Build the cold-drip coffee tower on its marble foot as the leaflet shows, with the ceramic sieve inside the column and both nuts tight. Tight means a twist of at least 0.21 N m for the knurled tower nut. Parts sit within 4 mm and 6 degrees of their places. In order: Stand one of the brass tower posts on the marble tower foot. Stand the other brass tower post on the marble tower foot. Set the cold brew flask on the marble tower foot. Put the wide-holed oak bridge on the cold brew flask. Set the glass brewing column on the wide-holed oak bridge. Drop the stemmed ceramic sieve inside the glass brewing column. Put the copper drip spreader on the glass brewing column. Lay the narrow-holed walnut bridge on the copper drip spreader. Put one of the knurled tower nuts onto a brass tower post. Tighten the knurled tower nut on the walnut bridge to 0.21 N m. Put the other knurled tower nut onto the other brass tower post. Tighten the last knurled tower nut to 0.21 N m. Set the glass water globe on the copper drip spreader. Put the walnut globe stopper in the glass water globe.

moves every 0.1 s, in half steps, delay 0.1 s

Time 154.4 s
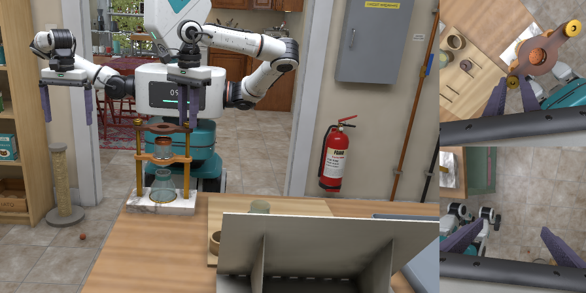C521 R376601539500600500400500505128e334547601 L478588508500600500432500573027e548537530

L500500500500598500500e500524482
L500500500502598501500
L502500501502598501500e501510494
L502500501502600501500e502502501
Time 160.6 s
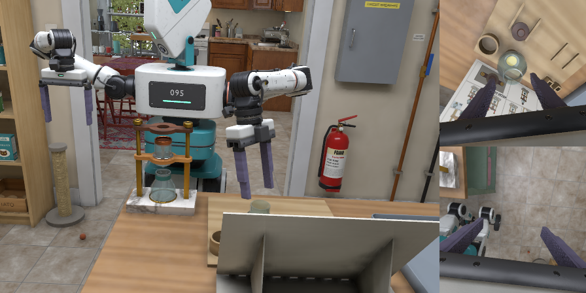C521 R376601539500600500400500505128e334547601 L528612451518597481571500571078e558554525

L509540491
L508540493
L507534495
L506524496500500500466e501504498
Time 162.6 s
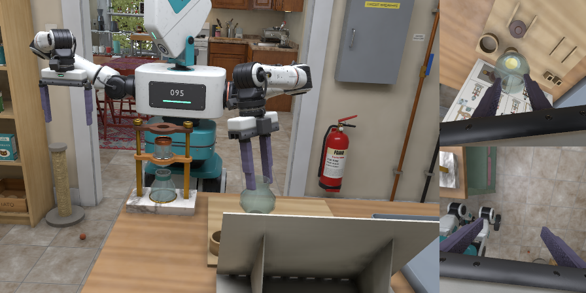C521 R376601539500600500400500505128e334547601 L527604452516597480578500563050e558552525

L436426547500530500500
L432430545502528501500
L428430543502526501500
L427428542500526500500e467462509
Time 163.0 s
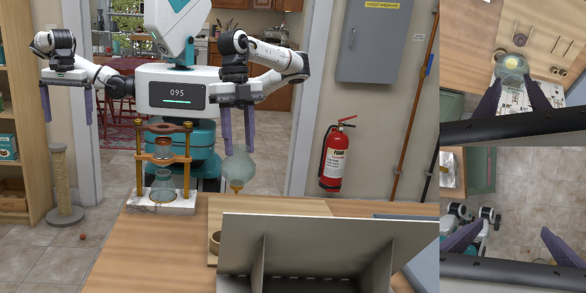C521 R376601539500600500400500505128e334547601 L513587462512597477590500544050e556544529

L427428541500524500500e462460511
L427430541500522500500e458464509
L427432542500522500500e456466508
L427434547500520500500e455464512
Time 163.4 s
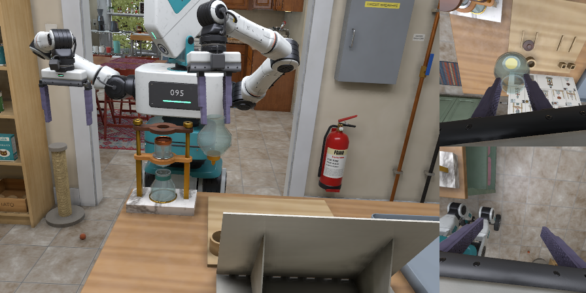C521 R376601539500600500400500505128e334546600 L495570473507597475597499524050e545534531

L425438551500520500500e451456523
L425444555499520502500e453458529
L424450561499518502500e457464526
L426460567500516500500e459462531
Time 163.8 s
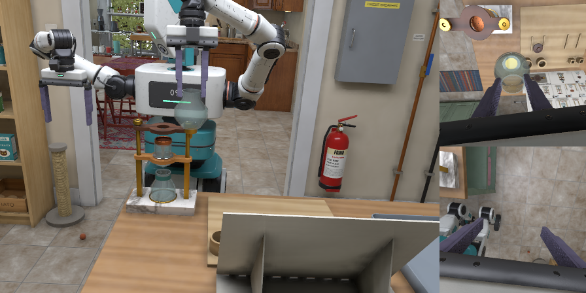C521 R376601539500600500400500505128e334547600 L480558483503597474599500511050e537527535

L427472574500514500500e460466532
L429486579500512500500e467476527
L435498575500510500500e473482520
L454512555
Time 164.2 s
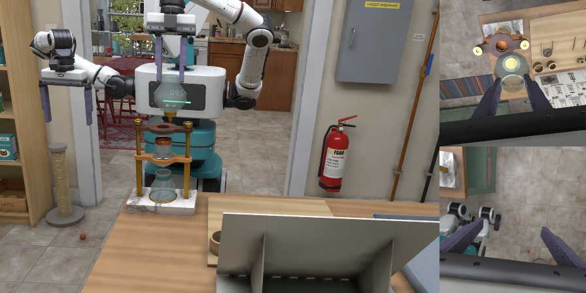C521 R376601539500600500400500505128e334547600 L464554500501596474600499501050e528520541

L475522534
L490516515
L498506504
hold
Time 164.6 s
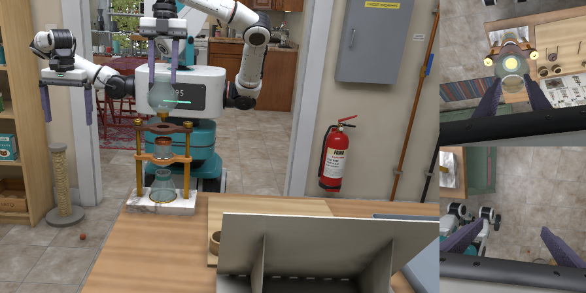C521 R376601539500600500400500505128e334547600 L459557507501597474600499500050e527519543

hold
L500508500
L501516498
L501518498
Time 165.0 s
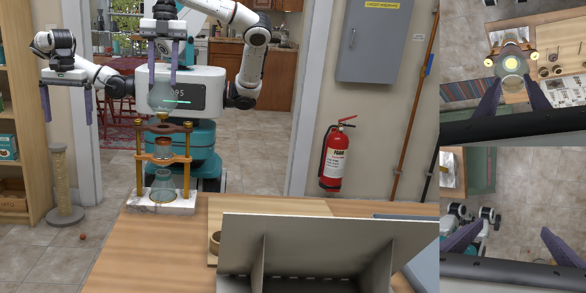C521 R376601539500600500400500505128e334547601 L459559507500597474600499500050e527519542

L502518501
L500526500
L500532500e511504496
L500534500e510504498
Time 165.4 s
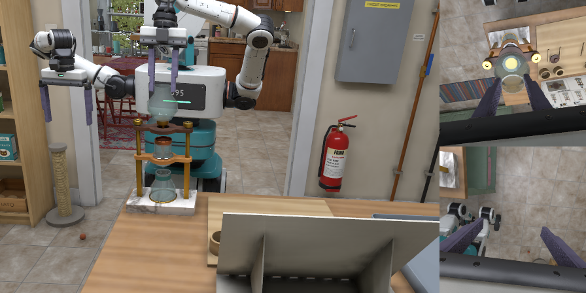C521 R376601539500600500400500505128e334547601 L459565507500597474600500500050e529520541

L500528500
L500516500
L500504500
hold
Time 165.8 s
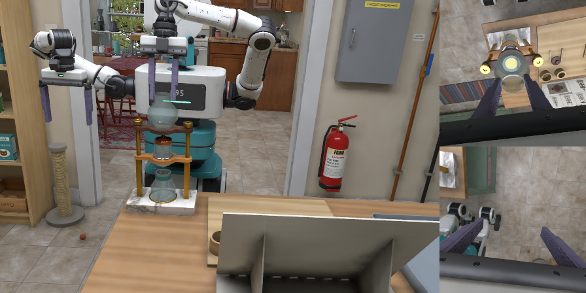C521 R376601539500600500400500505128e334547601 L459569507501597474600499500050e530521540

hold
L500500500500500500521
hold
L500498500
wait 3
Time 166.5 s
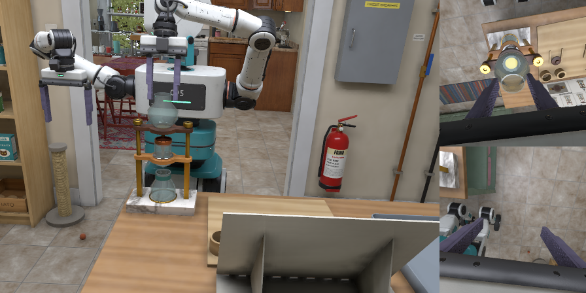C521 R376601539500600500400500505128e334547601 L459569507501597474600499500070e530521540

hold
hold
L500482504
L499460511
L503448512497496501500
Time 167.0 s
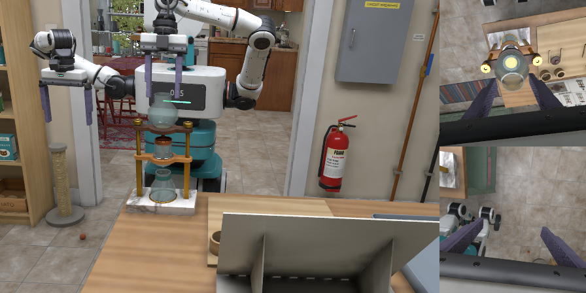C521 R376601539500600500400500505128e334547601 L459566507501597474600499500071e530521540

L514450507496490500500e498480523
L545466490500480500500e516488519
L575484474504472500500e537500507
L590504465508468502500e551512496
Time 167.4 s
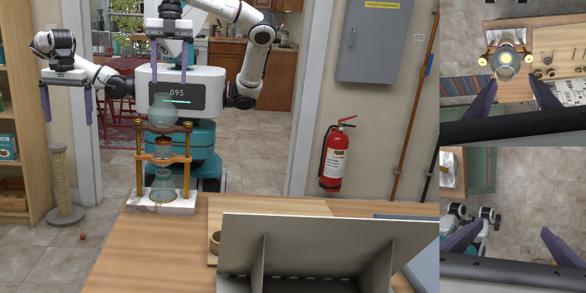C521 R376601540500600500400500505128e334547601 L466557507503596474599500511071e531518544

L592520466512468503500e555518491
L586534468516470503500e553526486
L579542469518470504500e550530484
L572548470517470506500e550532484
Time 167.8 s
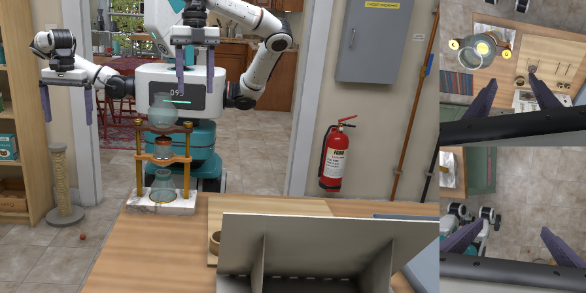C521 R376601539500600500400500505128e334547601 L485562499505599485594500534071e543522542

L566554474516470508478e550536484
L560562476518472509500e547538485
L554566475517472510500e546540487
L550570475516472512500e545544488
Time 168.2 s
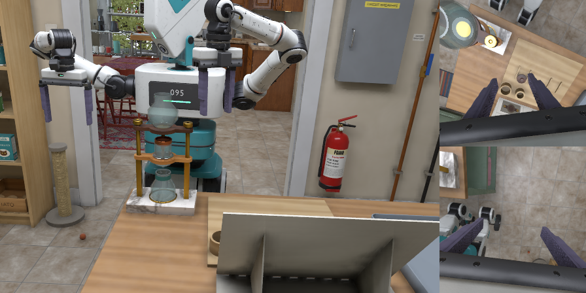C521 R376601539500600500400500505128e334547601 L500575493501600500584500555056e554530539

L548572474516472512500e543546489
L543574474515472514500e540548490
L542576473513472515500e540548495
L540578472513472515500e537550496
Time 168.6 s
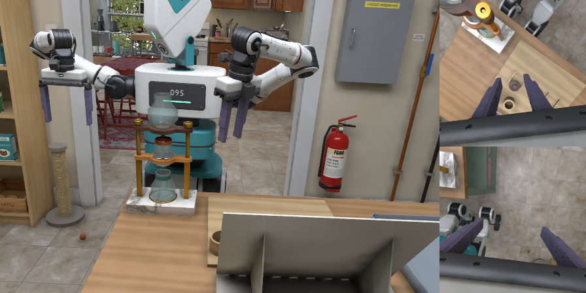C521 R376601539500600500400500505128e334547601 L511594487487598512568500573049e566543536

L539580470513472515500e534550494
L537580469512472517500e532550498
L538580467509472518500e529550499
L539580465507472517500e527550500
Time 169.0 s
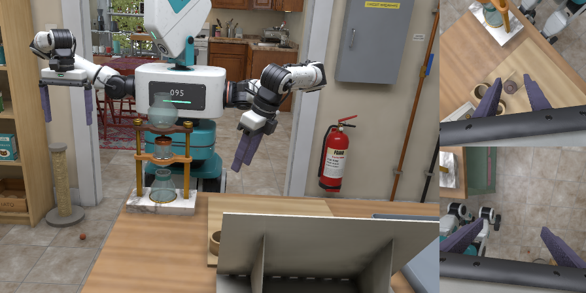C521 R376601539500600500400500505128e334547601 L518609480473595517553500585049e571551535

L537580464507472517500e522550500
L535578464507472519500e519550498
L532574466505474518500e516550499
L518562476503480512500e508534497
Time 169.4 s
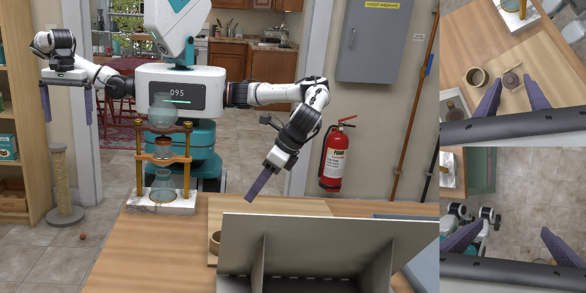C521 R376601539500600500400500505128e334547601 L527629472455588515531500595049e577566534

L504544487502488505500e504524500
L498522495499494502500e503510499
Le504504502
hold
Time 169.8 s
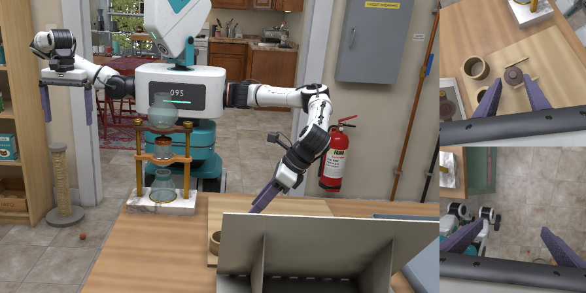C521 R376601539500600500400500505128e334547601 L528635470452587513526500597049e577569534

hold
L492514503
L484526506
L480534506
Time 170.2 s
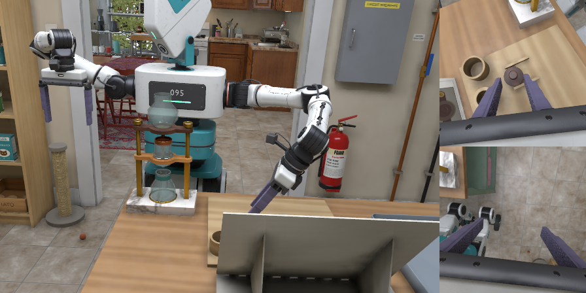C521 R376601539500600500400500505128e334547601 L526637470452587513526500597049e577569534

L480536506
L481534507
L485526504500500500467e495502493
L490516502
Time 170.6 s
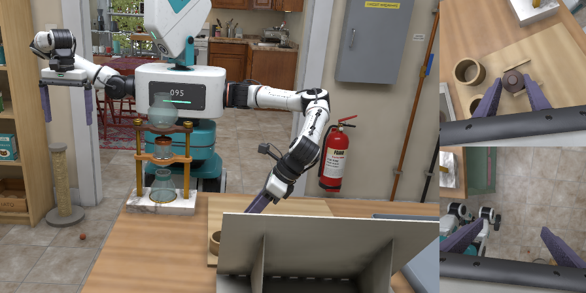C521 R376601539500600500400500505128e334547601 L522645472452587513526500597049e577572533

hold
hold
L500500500
hold
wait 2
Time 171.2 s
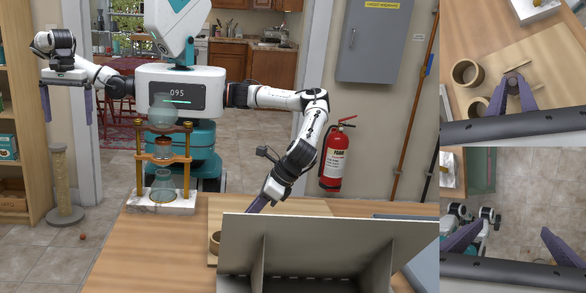C521 R376601539500600500400500505128e334547601 L521646472452587513526500597022e577572533

L500500500500500500490
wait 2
L500478500
L496454500
L481430507
L464416514500502500500e497464505
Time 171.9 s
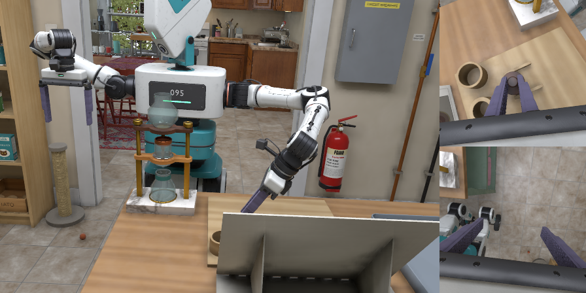C521 R376601539500600500400500505128e334547601 L520637472452587513526500597022e577569534

L456408519e492456503
L453406520e491458505
L454406522e489460504
L454406522502500501500e486460502
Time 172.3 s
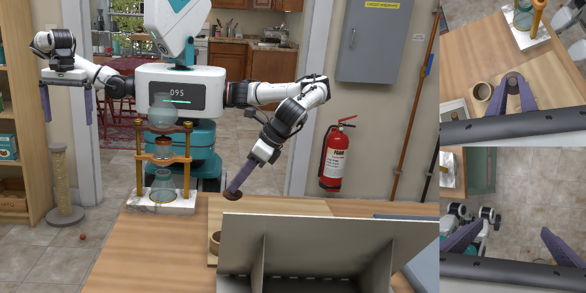C521 R376601539500600500400500505128e334547601 L511619476452587513526501596022e576562535

L452406521e482462500
L454406522e479458501
L453406524e477458502
L452406526e474458503
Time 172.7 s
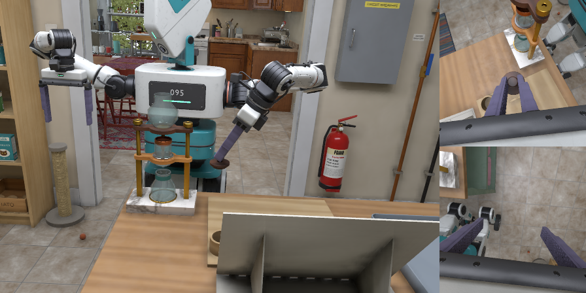C521 R376601539500600500400500505128e334547600 L499595482452587513526500597022e571550536

L454406527e471458501
L453406529e468458502
L450410530e465458503
L448412530e461458503
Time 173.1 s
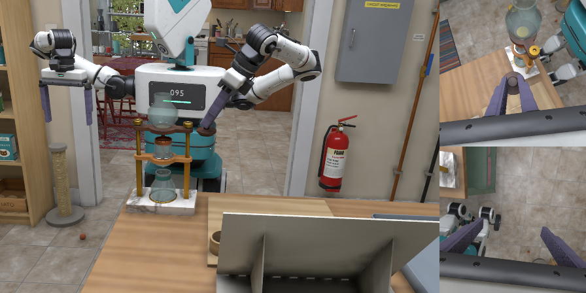C521 R376601539500600500400500505128e334547601 L490577488452587513526500597022e566543536

L446414534e458458504
L443418537e455458505
L436426540500498500500e455468501
L428438543e455476496
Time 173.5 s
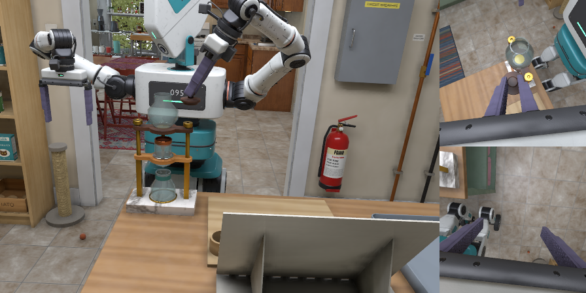C521 R376601539500600500400500505128e334546601 L478558496452587513526500597022e557533537

L419460548e458486491
L419482548e463494489
L440510533
L467526518
